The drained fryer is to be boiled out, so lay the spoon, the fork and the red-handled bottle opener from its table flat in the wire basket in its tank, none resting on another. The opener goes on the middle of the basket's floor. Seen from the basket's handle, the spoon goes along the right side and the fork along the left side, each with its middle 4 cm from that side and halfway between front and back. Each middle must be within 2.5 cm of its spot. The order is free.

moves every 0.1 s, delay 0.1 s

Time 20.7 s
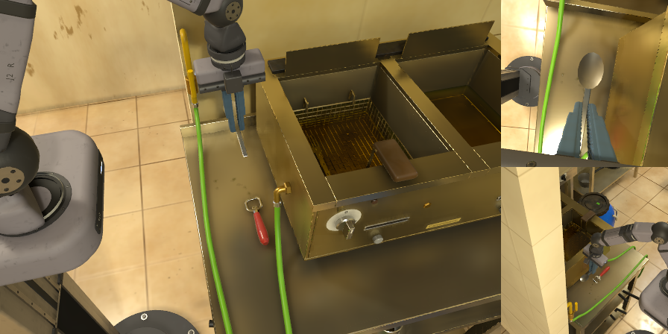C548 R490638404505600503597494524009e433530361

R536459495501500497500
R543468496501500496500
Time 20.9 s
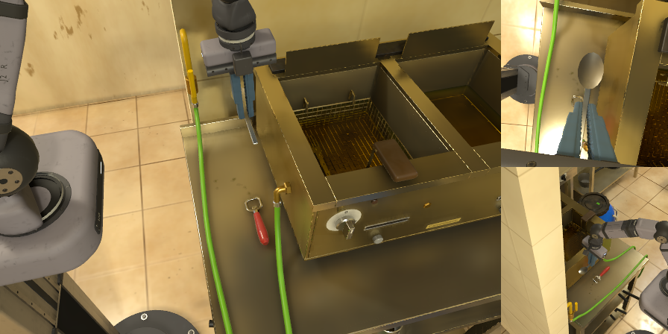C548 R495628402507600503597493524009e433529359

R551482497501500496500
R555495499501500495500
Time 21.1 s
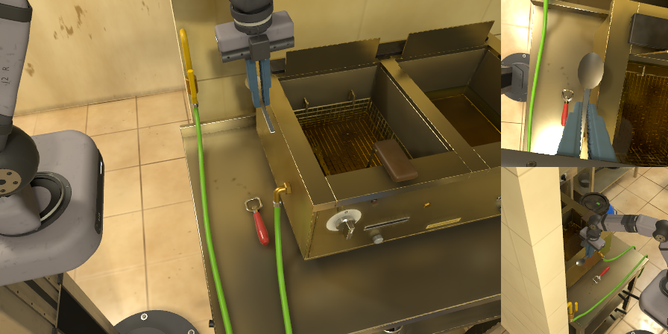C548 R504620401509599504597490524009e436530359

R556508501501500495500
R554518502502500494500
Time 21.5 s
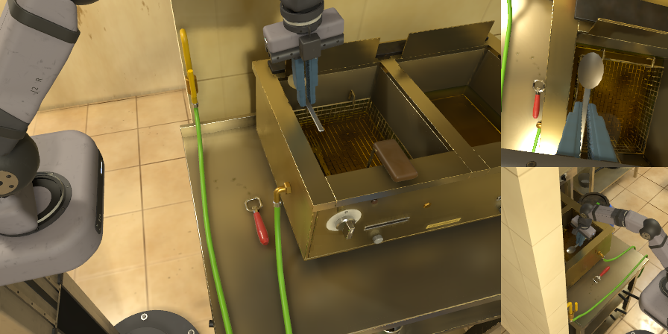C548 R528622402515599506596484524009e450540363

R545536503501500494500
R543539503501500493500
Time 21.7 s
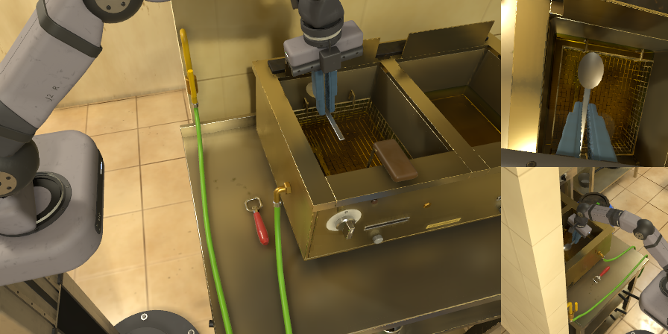C548 R538628402518598507595481524009e457547365

R540542502501500493500
R537543503501500494500
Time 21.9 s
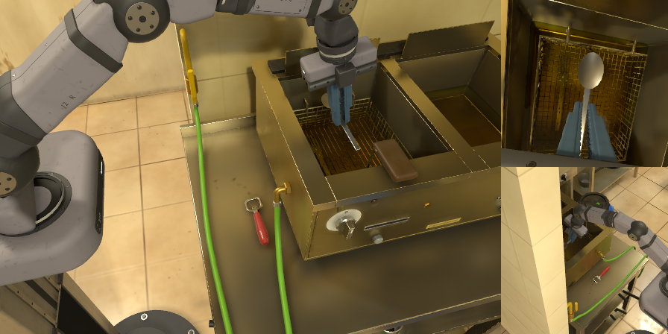C548 R549639403523597507594476523009e465559367

R531543504501500495500
R525541504500500496500
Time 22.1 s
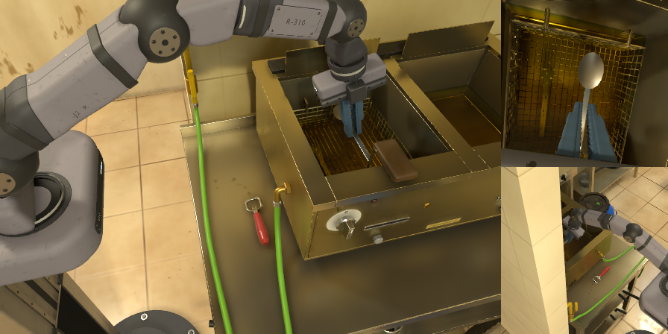C548 R555646403526596508593473523009e468564367

R518536503500500496500
R512531502
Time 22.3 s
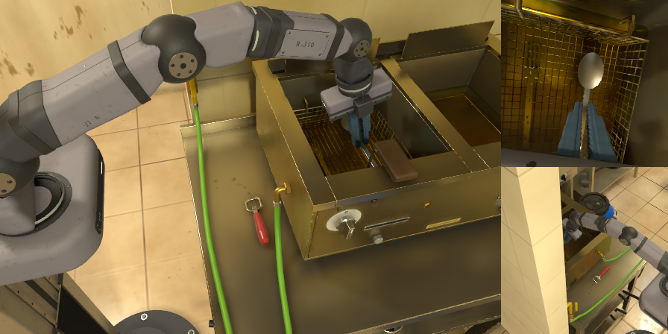C548 R560655404528596508593471523009e471573368

R507525501501500498500
R504521501
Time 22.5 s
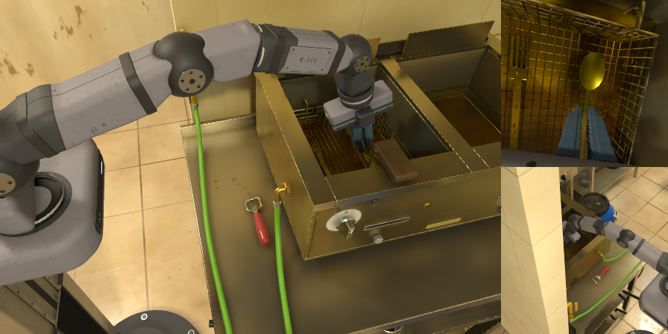C548 R563661404530595508592469523009e473579369

R501514501
R500508500
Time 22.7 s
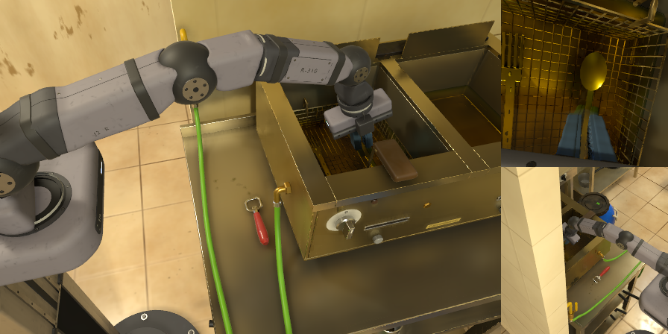C548 R564666404531595509592468523009e474582369

R500503500
hold
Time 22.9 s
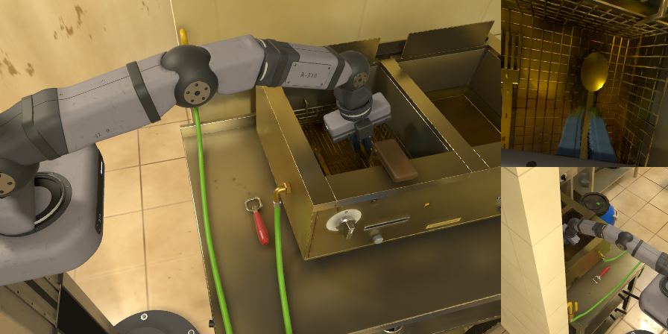C548 R564668404531595509592468523009e474583369

hold
hold
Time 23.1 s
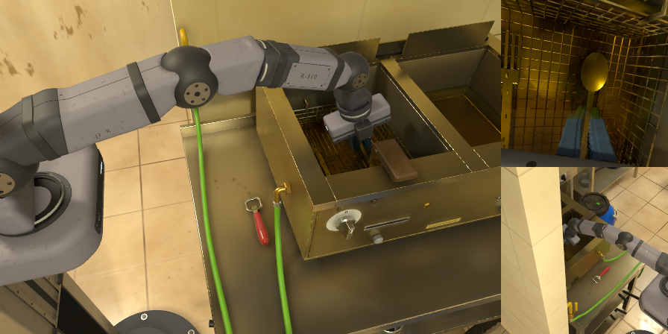C548 R564668404531595509592468523009e474583369

R500500500500500500516
hold
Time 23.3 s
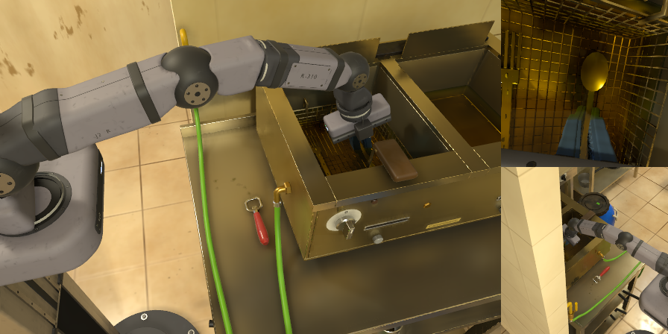C548 R564668404531595509592468523009e474583369

hold
hold
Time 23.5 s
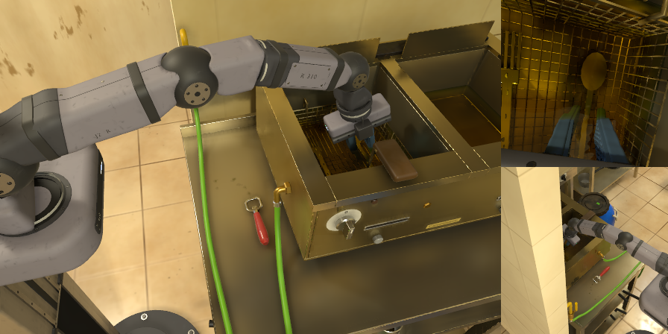C548 R564668404531595509592468523025e474583369

R498497500
R496490499
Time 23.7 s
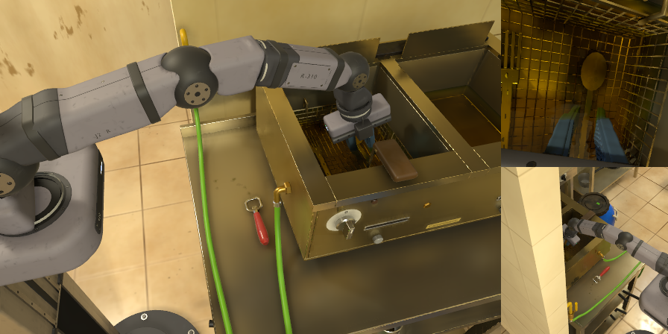C548 R564668404531595509592468523025e474583369

R493480498
R489472497
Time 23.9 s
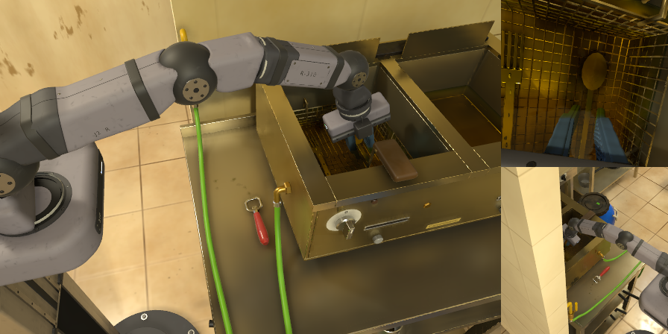C548 R563666404531595509592468523025e473580369

R484465495500500501506
R479459492500500502500
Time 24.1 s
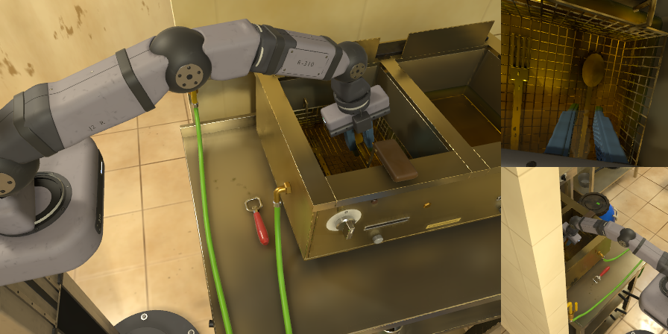C548 R561661404531595509592468523025e472573368

R475455490500500502500
R472455489500500503500
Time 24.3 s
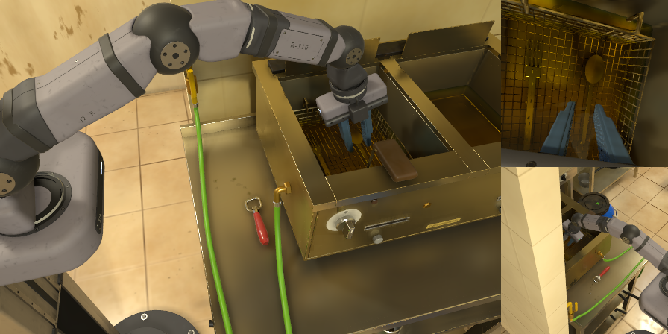C548 R557652402530595509592468523031e468564367

R470457488500500503500
R468459486500500503500
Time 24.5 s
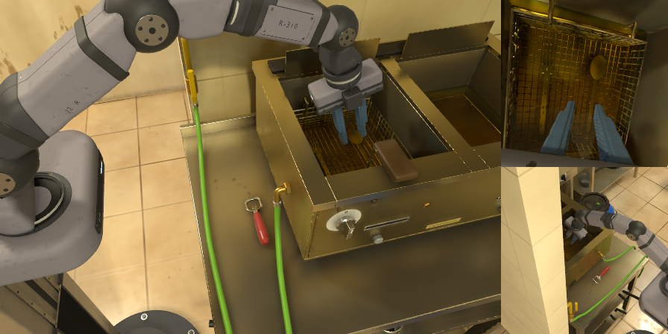C548 R551642400529595509592470523031e463554364

R465462485500500503500
R463464485
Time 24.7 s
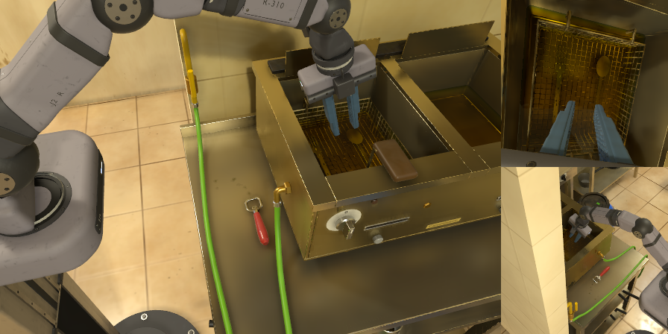C548 R544633397528596509593471523031e457546361

R460469484500500502500
R456476482500500502500
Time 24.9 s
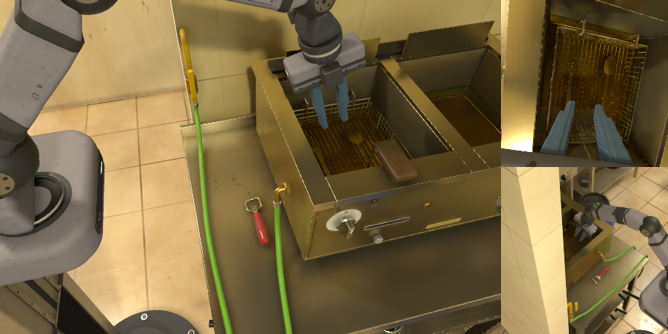C548 R537625393527596509593472523031e450538358

R453486480
R452496480
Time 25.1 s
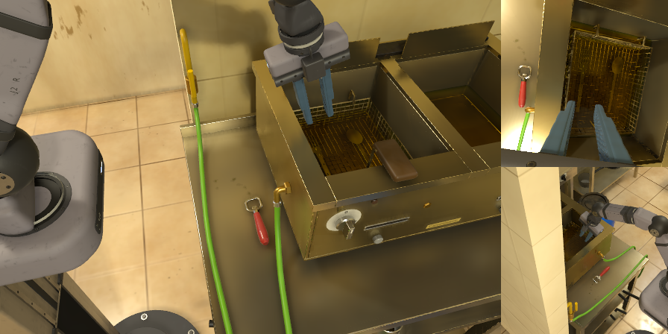C548 R527620389526596510593472523031e441532354

R453508481
R456519481
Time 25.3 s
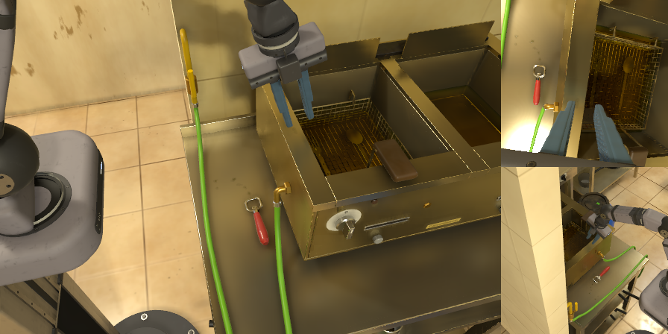C548 R517619385526596510593472523031e432527351

R462530482500500500500
R469538484500500499500
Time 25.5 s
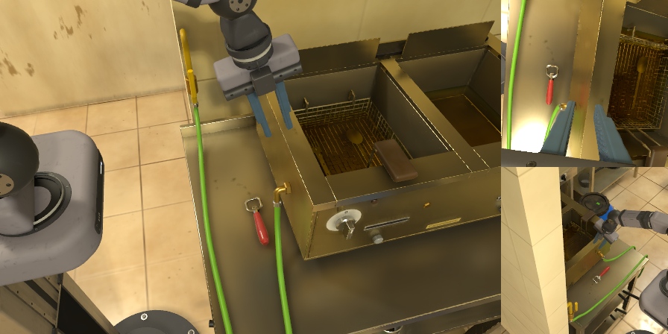C548 R507623381526596510593473523031e424524347

R475544487500500498500
R481547489500500498500
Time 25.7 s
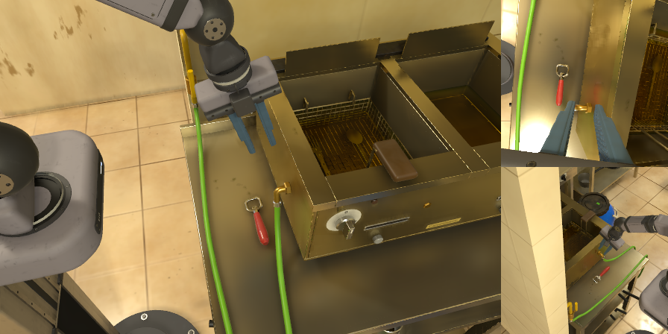C548 R501631377527596510593471523031e421524346

R486550490500500498500
R491551491500500498500
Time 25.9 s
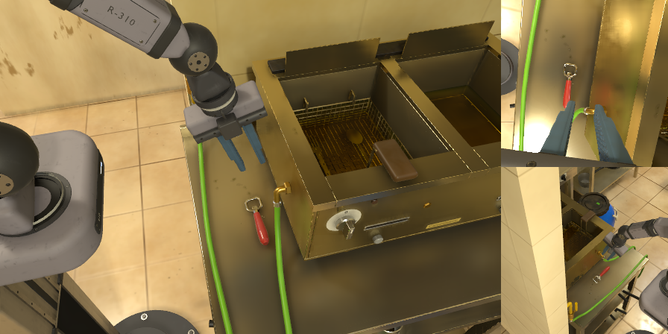C548 R496641375529595510592470523031e422524346

R495552493501500498500
R499552495501500498500
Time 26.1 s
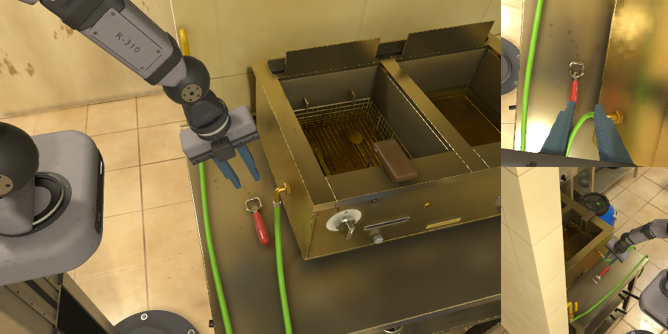C548 R494652373530595511592468523031e428526348

R503548496500501498500
R506542498500501498500
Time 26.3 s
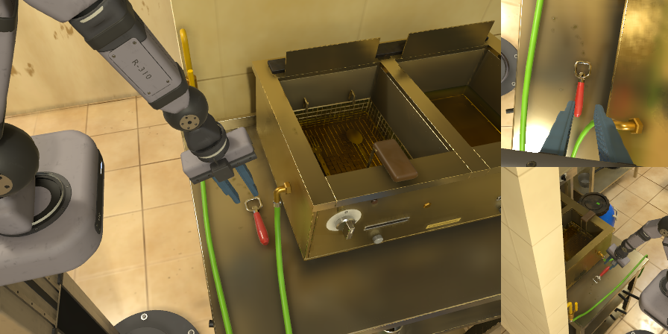C548 R494663372531594511592467523031e437529351

R507535499500500498500
R507527500
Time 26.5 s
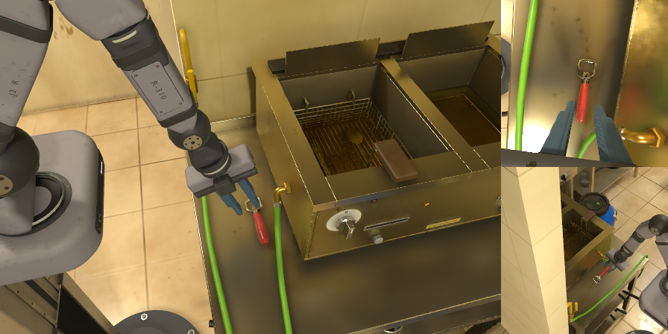C548 R495673371532594511591466522031e446535354

R506520501
R505514501
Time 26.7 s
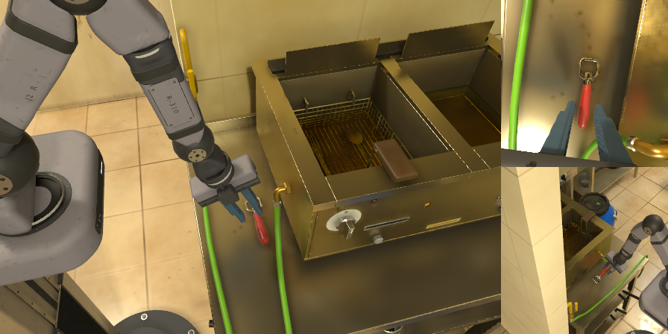C548 R497679371533594511591465523031e452540356

R503508501
hold
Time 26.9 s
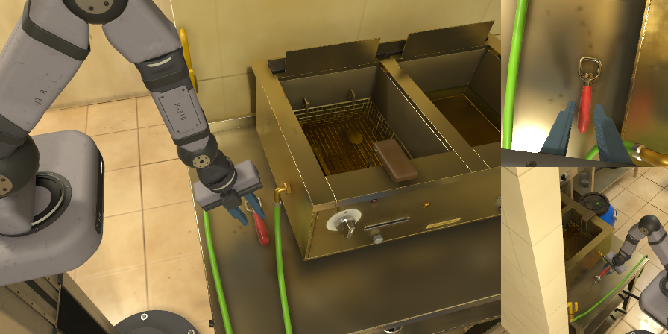C548 R498682372533594511591465523031e455542357

hold
hold
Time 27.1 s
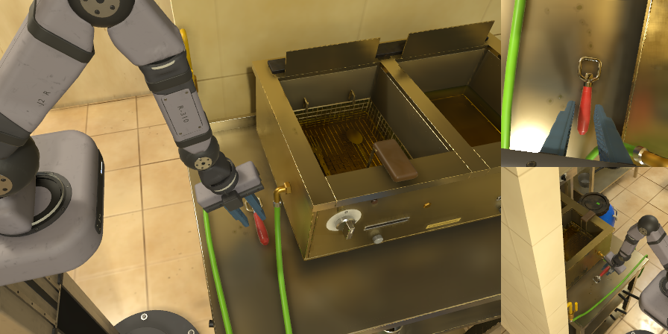C548 R498683372533594511591465522031e456543357

R500501500
R502503501
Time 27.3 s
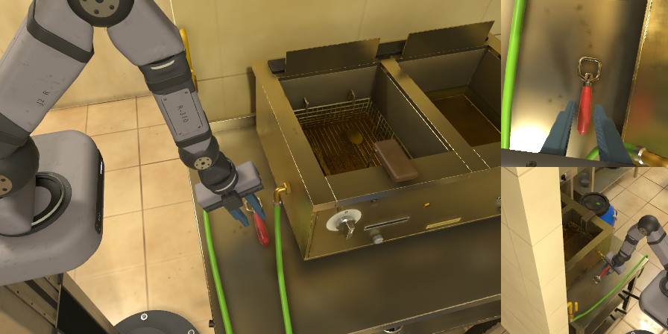C548 R498683372533594511591465522031e456543357

R503505501
R502505501
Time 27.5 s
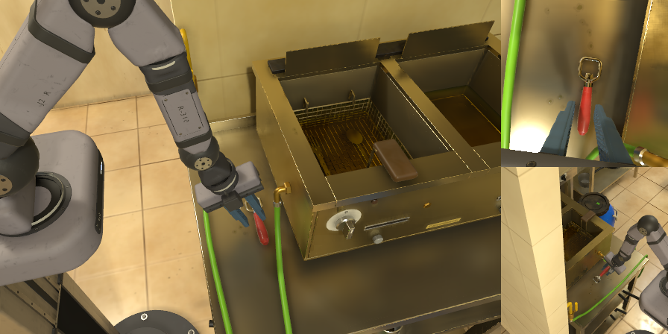C548 R498684372533594511591465522031e456543357

R501505500
R502505501
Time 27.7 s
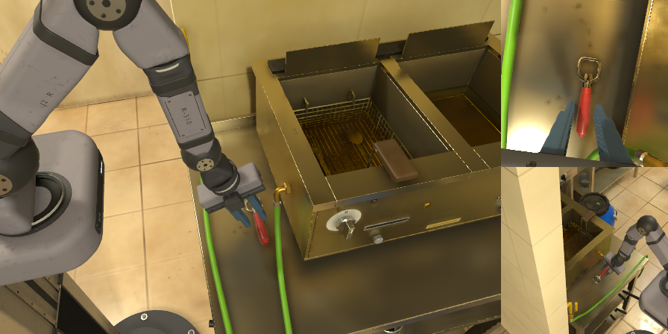C548 R499685372533594511591465523031e457544358

R502506501
R502506501
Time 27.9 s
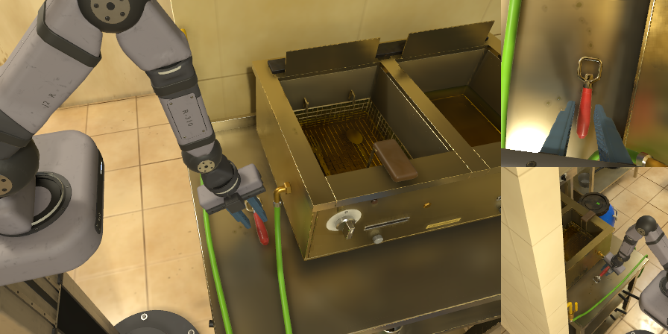C548 R499686372533594511591465522031e458545358

R502505500
R502504500
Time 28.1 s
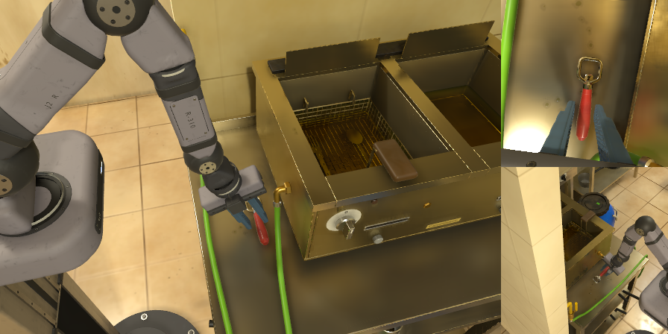C548 R500687372533594511591465523031e459547359

R501504500
R501504501
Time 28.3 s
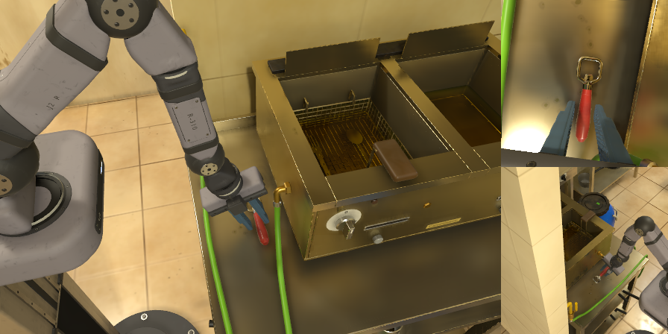C548 R500688372533594511591465523031e460547359

R502504501
hold
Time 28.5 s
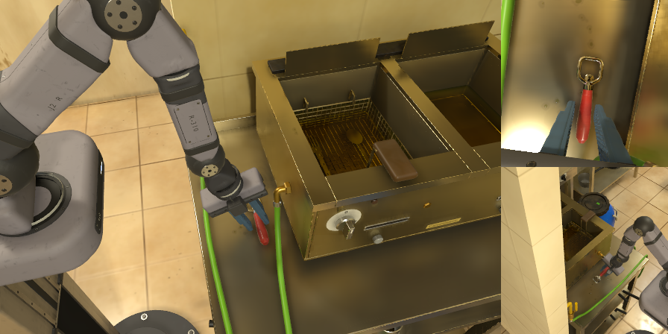C548 R500689373533594511591465522031e460548359

R501501500
R500501500
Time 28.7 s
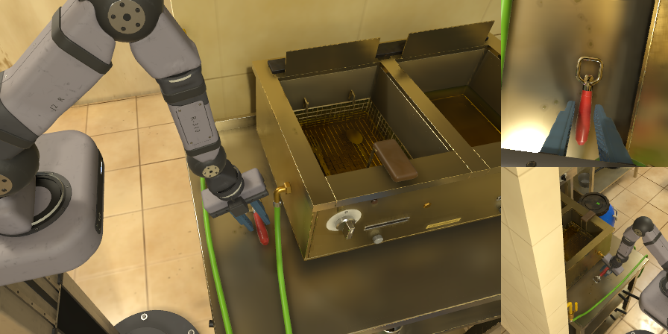C548 R501690373533594511591465523031e461549359

hold
hold
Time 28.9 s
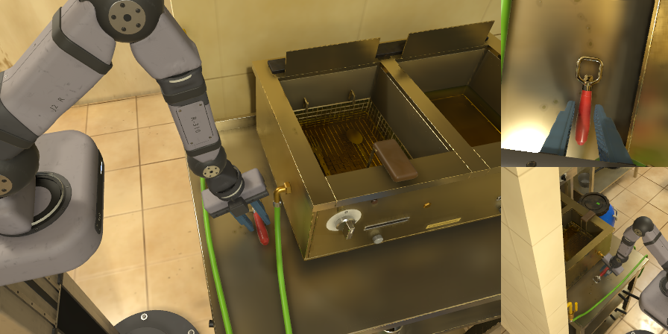C548 R501690373533594511591465523031e461549359

hold
R497500499
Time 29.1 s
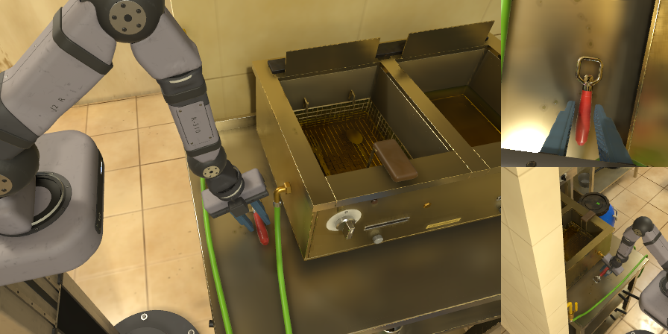C548 R501690373533594511591465522031e461549359

R495500499
R493500498500500501500
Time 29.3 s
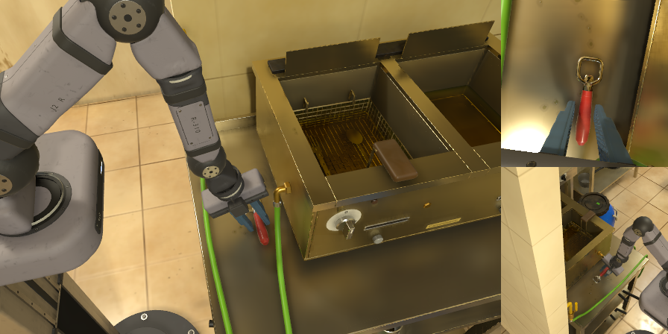C548 R500690373533594511591465523031e461549359

R493500498500500502500
R493500498499500503500
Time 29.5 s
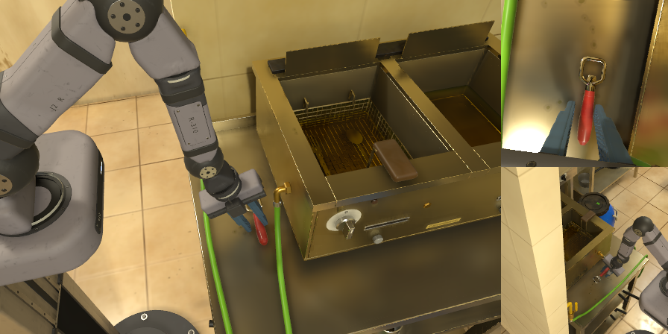C548 R499690372533594511591465523031e461549359

R494500499499500503505
R498500499
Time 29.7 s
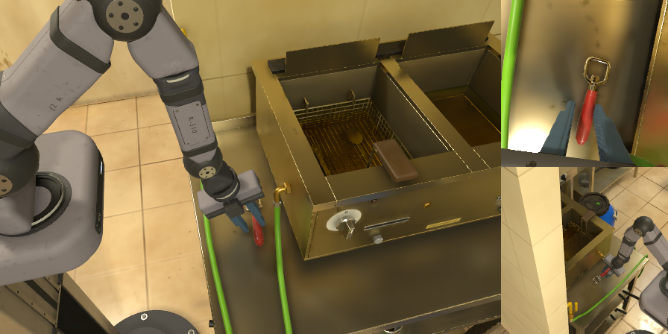C548 R497690372531595511592467523031e460548359

R501500498499500502500
R503500498
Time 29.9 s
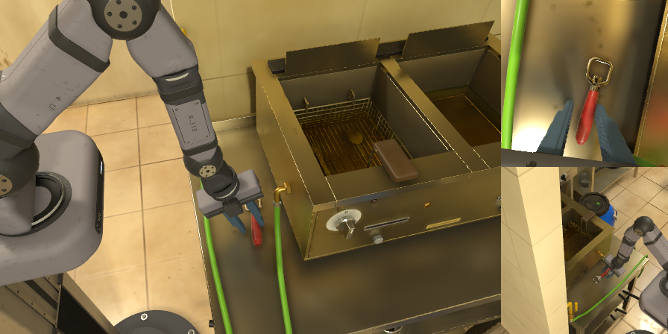C548 R497690372530595511592469523036e460548359

R503500499499500501464
R502501499
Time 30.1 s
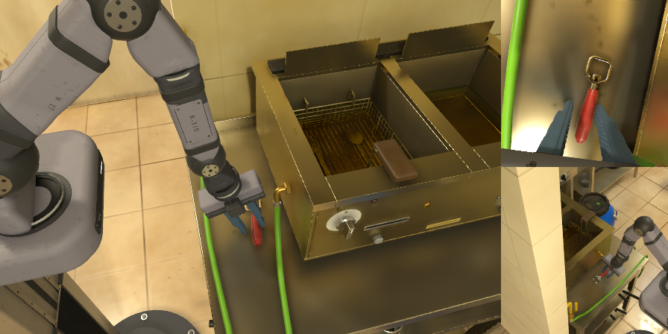C548 R497690371528595510593470523036e460548359

R500502500500500501500
hold
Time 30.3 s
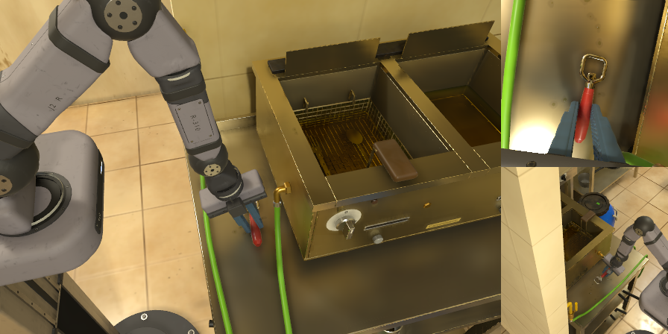C548 R498690371528596509593471524020e460548359

hold
hold
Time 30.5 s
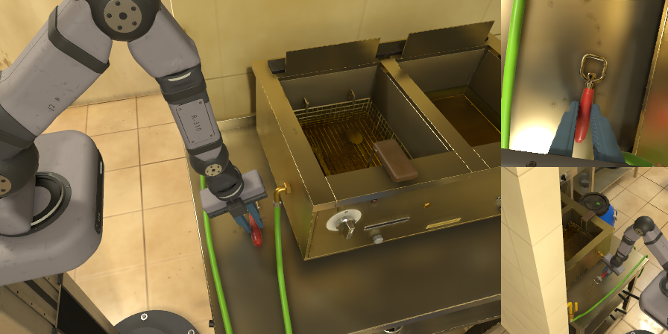C548 R498690371528596509593471523020e460548358

R498497499
R497490499
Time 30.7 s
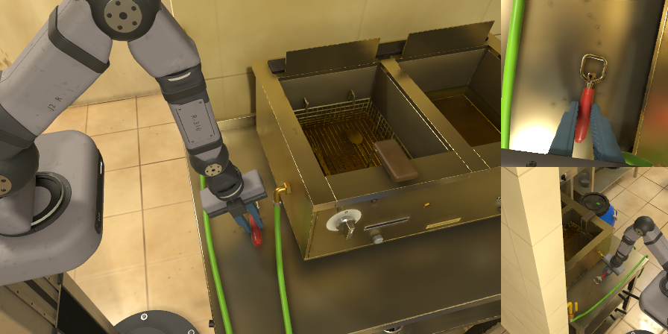C548 R498690371528596509593471523020e460548358

R495480499
R494471499
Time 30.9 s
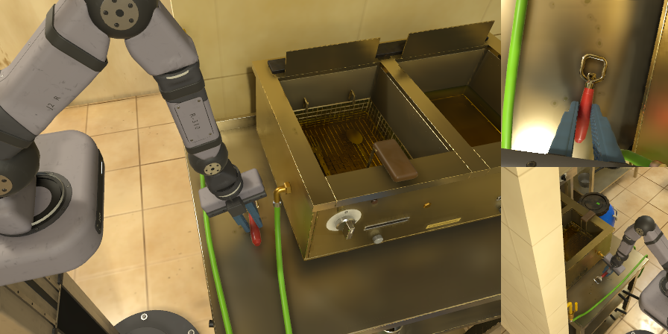C548 R497688371527596509593471523020e459546358

R493461500500500501500
R494454501
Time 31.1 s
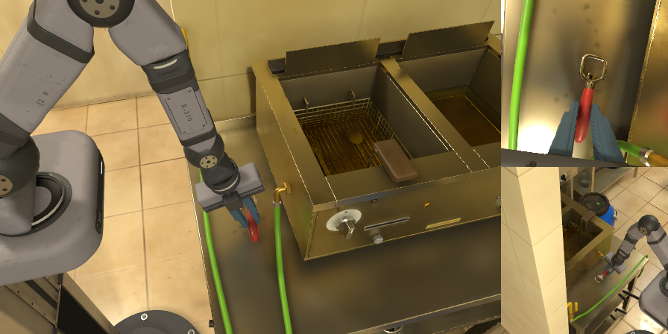C548 R496682370528596509593471523020e454541356

R496449502499499502500
R498448503499499503500
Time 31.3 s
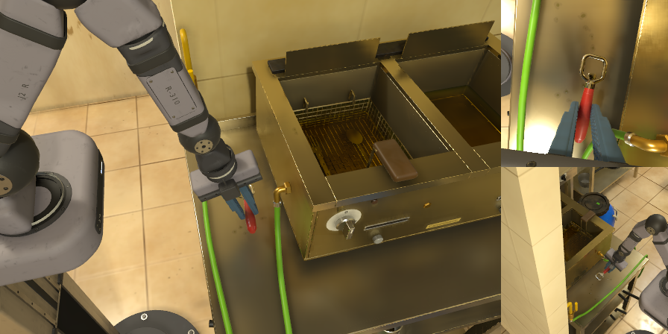C548 R495672371527596509593472523020e446534354

R502447505
R505447507500499502500
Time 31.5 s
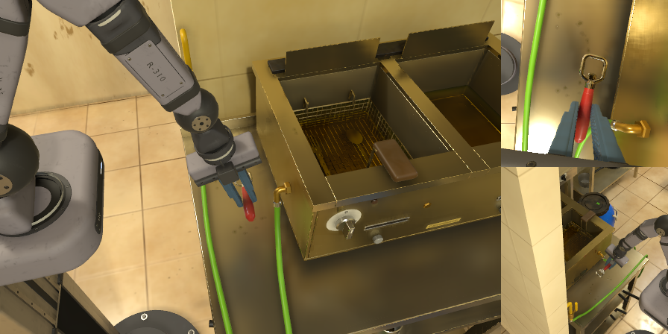C548 R494661371525596509593473524020e436529351

R508448507500499502500
R511449508500499502500
